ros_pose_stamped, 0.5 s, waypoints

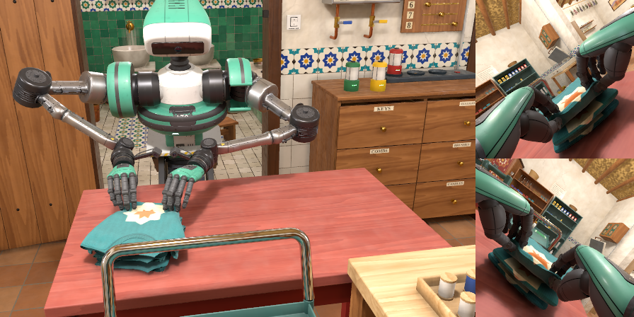R 536 -148 67, 60 9 -79, 79 5 61, 0, tips 16 46 121, 21 61 126, 4 61 126, -13 54 122, -27 56 109. L 558 -43 67, 50 -33 -80, -70 39 -60, 0, tips 18 -46 121, 22 -59 126, 4 -58 125, -12 -53 122, -28 -54 110. Base. Camera 1705 15 644, -93 10 -36, 12 99 -1
right_pose: {position: {x: 0.5358, y: -0.1478, z: 0.0669}, orientation: {x: 0.642, y: 0.696, z: 0.250, w: 0.201}}
right_gripper: {position: 0.0000}
right_thumb: {thumb_x: 0.0156, thumb_y: 0.0465, thumb_z: 0.1211}
right_index: {index_x: 0.0214, index_y: 0.0612, index_z: 0.1258}
right_middle: {middle_x: 0.0040, middle_y: 0.0607, middle_z: 0.1261}
right_ring: {ring_x: -0.0126, ring_y: 0.0541, ring_z: 0.1220}
right_little: {little_x: -0.0271, little_y: 0.0561, little_z: 0.1094}
left_pose: {position: {x: 0.5583, y: -0.0427, z: 0.0671}, orientation: {x: -0.476, y: 0.821, z: -0.282, w: 0.140}}
left_gripper: {position: 0.0000}
left_thumb: {thumb_x: 0.0178, thumb_y: -0.0462, thumb_z: 0.1213}
left_index: {index_x: 0.0222, index_y: -0.0595, index_z: 0.1260}
left_middle: {middle_x: 0.0039, middle_y: -0.0583, middle_z: 0.1249}
left_ring: {ring_x: -0.0120, ring_y: -0.0532, ring_z: 0.1221}
left_little: {little_x: -0.0277, little_y: -0.0543, little_z: 0.1096}
base: {forward: 0.0000, left: 0.0000, turn_left: 0.000}

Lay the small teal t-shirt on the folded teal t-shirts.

right_pose: {position: {x: 0.5351, y: -0.1476, z: 0.0676}, orientation: {x: 0.653, y: 0.702, z: 0.229, w: 0.168}}
right_thumb: {thumb_x: 0.0184, thumb_y: 0.0661, thumb_z: 0.1110}
right_index: {index_x: 0.0204, index_y: 0.0436, index_z: 0.1191}
right_middle: {middle_x: 0.0041, middle_y: 0.0513, middle_z: 0.1211}
right_ring: {ring_x: -0.0125, ring_y: 0.0542, ring_z: 0.1216}
right_little: {little_x: -0.0275, little_y: 0.0566, little_z: 0.1094}
left_pose: {position: {x: 0.5581, y: -0.0425, z: 0.0674}, orientation: {x: -0.485, y: 0.828, z: -0.258, w: 0.115}}
left_thumb: {thumb_x: 0.0190, thumb_y: -0.0662, thumb_z: 0.1110}
left_index: {index_x: 0.0205, index_y: -0.0415, index_z: 0.1187}
left_middle: {middle_x: 0.0047, middle_y: -0.0513, middle_z: 0.1219}
left_ring: {ring_x: -0.0120, ring_y: -0.0531, ring_z: 0.1220}
base: {forward: -0.0001, left: 0.0000, turn_left: 0.000}
